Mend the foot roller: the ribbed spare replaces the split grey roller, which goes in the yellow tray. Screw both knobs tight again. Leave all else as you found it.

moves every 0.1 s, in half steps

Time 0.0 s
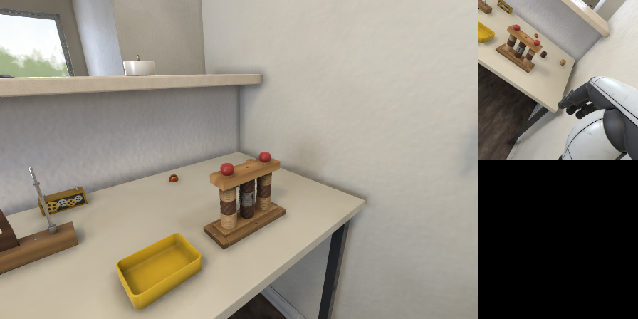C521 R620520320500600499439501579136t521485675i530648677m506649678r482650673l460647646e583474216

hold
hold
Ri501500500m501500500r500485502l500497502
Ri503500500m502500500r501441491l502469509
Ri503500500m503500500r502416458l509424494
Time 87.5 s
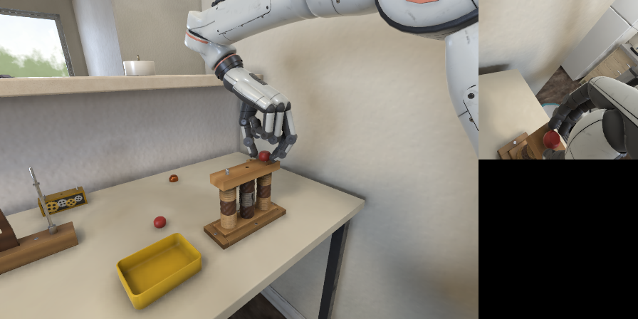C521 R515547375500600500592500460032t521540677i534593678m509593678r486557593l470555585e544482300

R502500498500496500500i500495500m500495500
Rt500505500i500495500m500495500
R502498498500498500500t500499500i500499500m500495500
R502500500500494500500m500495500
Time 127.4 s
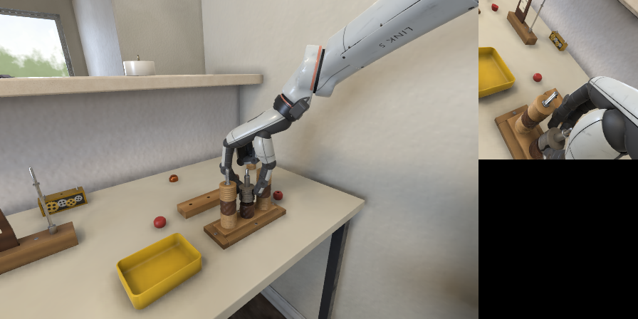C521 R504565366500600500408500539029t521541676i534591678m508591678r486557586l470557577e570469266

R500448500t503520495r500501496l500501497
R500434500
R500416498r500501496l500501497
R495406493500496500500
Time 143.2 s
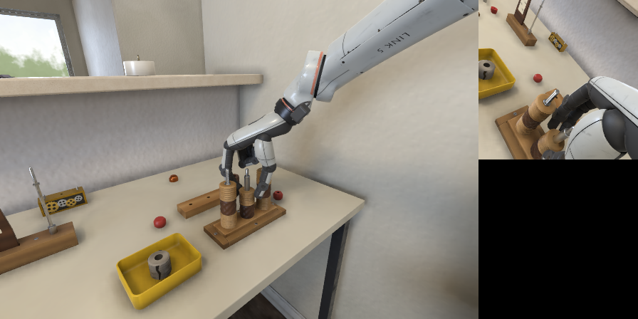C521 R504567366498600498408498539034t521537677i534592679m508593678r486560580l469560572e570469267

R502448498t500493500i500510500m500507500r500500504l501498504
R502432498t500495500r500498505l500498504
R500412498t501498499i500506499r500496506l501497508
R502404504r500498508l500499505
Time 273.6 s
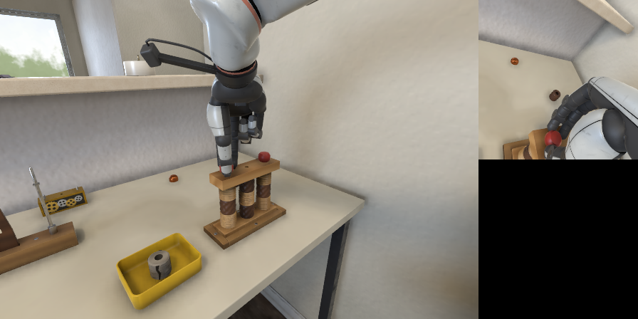C521 R492548357499600500511501599020t521546676i534588677m508587677r486560579l469560573e575469260

R498498502500596498500
R498498502500598498500
R500498502498600496500
R500500502498602496500t504517495i498492497r500501500
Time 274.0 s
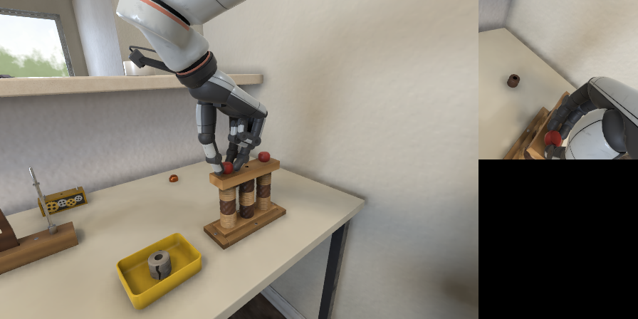C521 R492547357499600501569500573020t521546676i534588677m508586677r486560579l469560573e556471274

R502500502498602498500
R502500502498600498500
R502500502496584499500
R502500502496564501500
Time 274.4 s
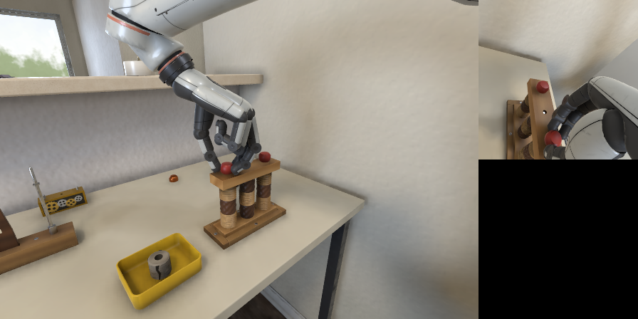C521 R492547357500600501600500506020t521546676i534588677m508586677r486561580l469560573e540478288

R502500500498540500500
hold
hold
R504498499500500500500
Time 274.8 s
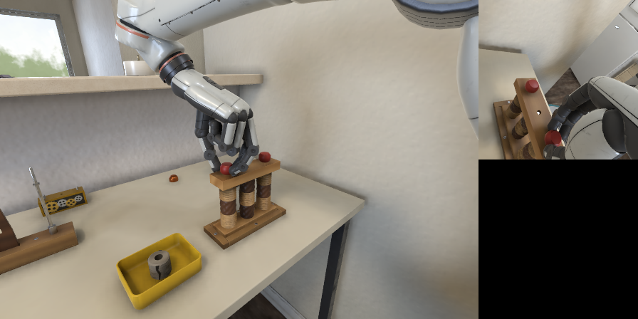C521 R492547357500600500598500482020t522546676i534588677m508586677r486561580l469560573e538480292

hold
Rt502511498i499494499m500496499
Rt500503500i500499500m500499500
R504496499500492500500t500499500i500501500m500501500
R504498499500472500500i500502500m500502500
R504498498500450500500t500499499m500502499
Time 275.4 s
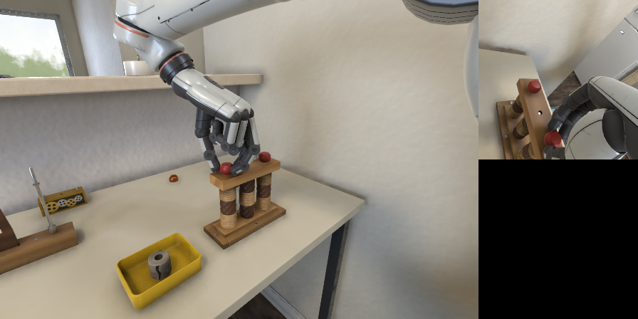C521 R492547357500600500600500492024t522544677i534589677m508588678r486561580l469560573e539479290

R504496498500428500500t500498500i500503500m500502500
R504496498502412500500m500503500
R504494498502402502500t500498499i500500499
R502494498502400502500t500499499i500499500
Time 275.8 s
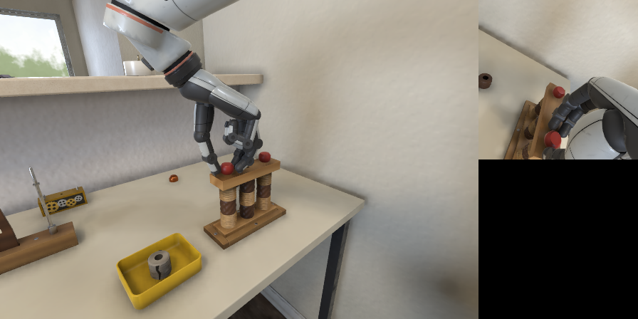C521 R493547357501600499585500552029t522541677i534592677m508591677r486561580l469560573e551472277

R502496500502400502500m500501500r500500501l500500501
R504496499502402502500t500499500i500501500m500501500r500497504l501497503
R504494499502402502500t500499501i500502501m500502501r500496505l500498504
R504494498502404504500r500498509l501497507
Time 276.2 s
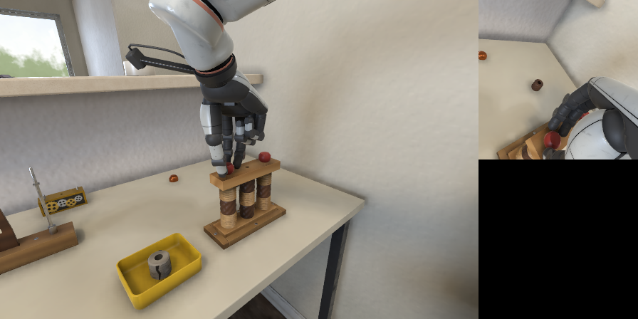C521 R493547357501600499534501594030t522540676i534591677m508592677r486559582l469558575e571469264

R502496500502416504500r500499507l501499505
R502496500502432504500r500499505l500500504
R502496500502440504500r500500503l501500502
R502496502502444504500i500501500r500500503l500500502
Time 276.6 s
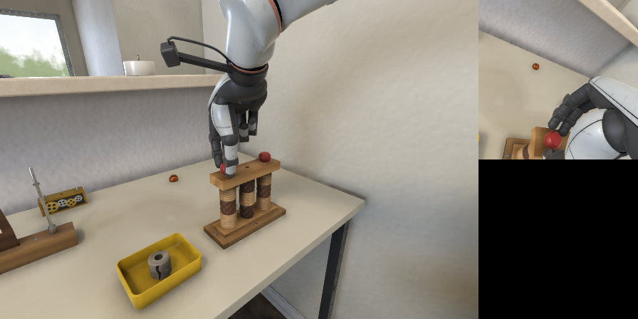C521 R493547357502600499475501597032t522540677i534593678m508593678r486557590l469557581e579470255

R502498502501448504500l501500502
R502498502501452504500r500500502l500500502
R502498502500452502500
R502498500500452502500l500499501
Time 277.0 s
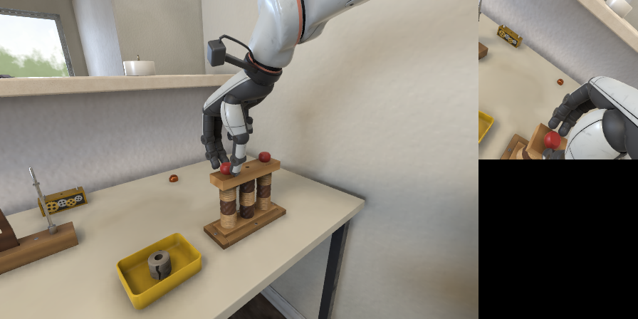C521 R493547357501600500436501577033t522540677i534594678m508593678r486557593l469556584e579470253

R502498502500452502500l501499501
R502496502500450502500
R500496502500450502500
R500498500498450502500
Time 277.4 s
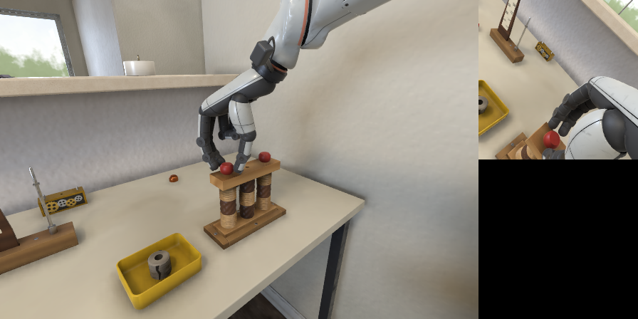C521 R493547358501600501413500548033t522540677i534594678m508593678r486557594l470556584e575469257

R500500500498444502500
R500500502498436500500
R500500502498434500500
R500498500498428500500
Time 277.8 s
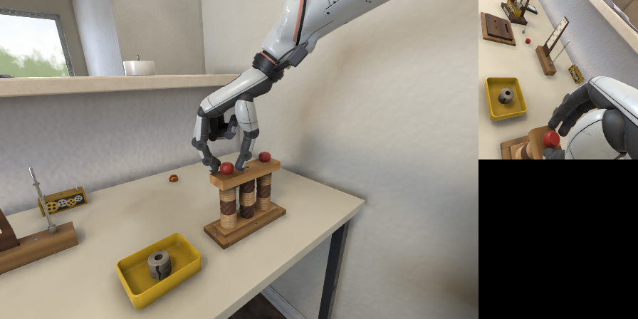C521 R493547358500600501401500510033t522540677i534594678m508593678r486557594l470556584e569469268

R500498498498420500500
R500500500498414498500
R500502500496412499500
R500500500496414499500
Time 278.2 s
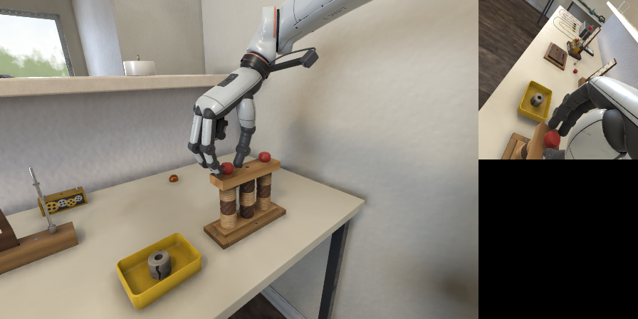C521 R493547358499600502417500444033t522540677i534594678m508593678r486557594l470556584e560473286

R500500498496426499500
R500500498496446497500
R500500498498470496500
hold
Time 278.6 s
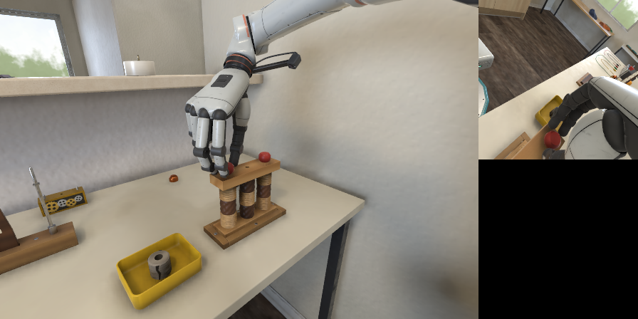C521 R492547358499600501448500415033t522540677i534594678m508593678r486557594l470556584e554477297

hold
hold
R502498500498502500500t500503500i500496500m501497500
Rt500505500i500494500m501494500
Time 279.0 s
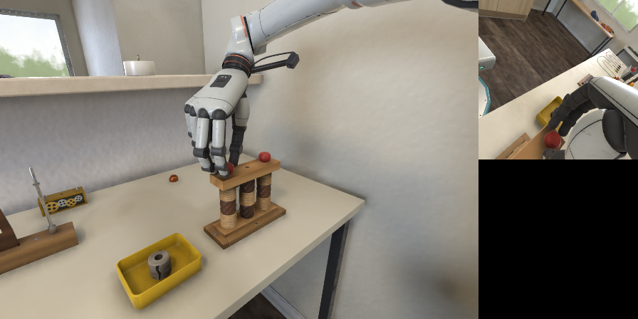C521 R492547357500600500448500415031t522540677i534593678m509593678r486557594l470556584e553478297

R502500498500502500500t500505500i500494500
R502500498500504500500t500505500i500494500m500494500
Rt500499500i500494500m500494500
R504498498500506500500t500502499i500498499m500499499
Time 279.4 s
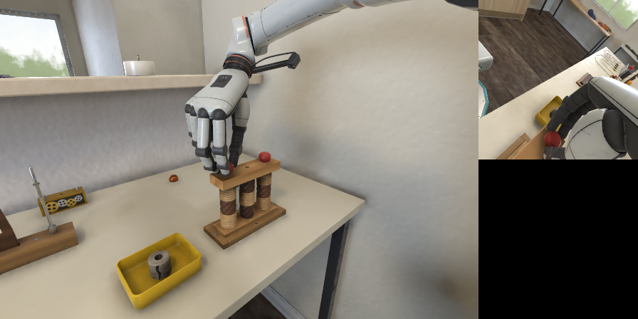C521 R492547357500600499446499416023t521543677i534587679m509586679r486557594l470556584e553477297

R504500498500524500500t500509498i499496498m499497498r500500499l500500499
R504500499500544500500t501517496i498494498m499495497r500500496l500500496
R504496498500566500500t503520494i498492497m499492496l501500496
R503496496502582502500i498491497m500491496r500500496l501501496
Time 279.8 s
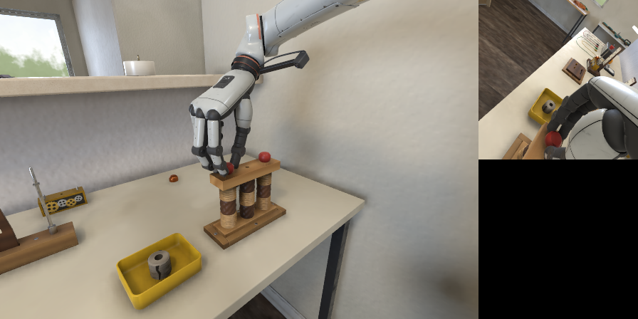C521 R493548357501600499428500431020t520544677i534586678m509586678r486557591l470556582e558474290

R501496496502588502500r500500496l501501496
R501496496502588502500i499490497r500500496
R500496498502584504500r500501496l500501497
R501494496504576503500r499501496l500501497
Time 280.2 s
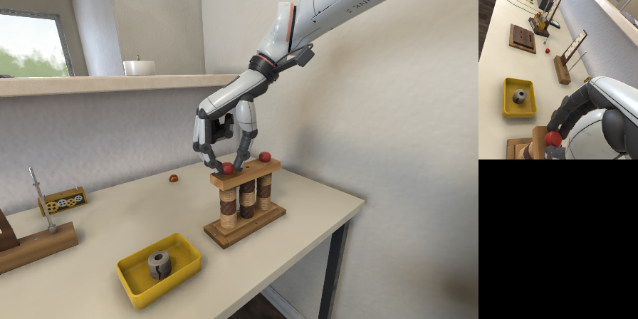C521 R493548357501600498401501489020t520545676i534586678m509586677r487557586l470557578e567469272

R499494496504570501500
R499494496504564501500r499501496l500501497
R500494498502556502500
R500496498502552502500
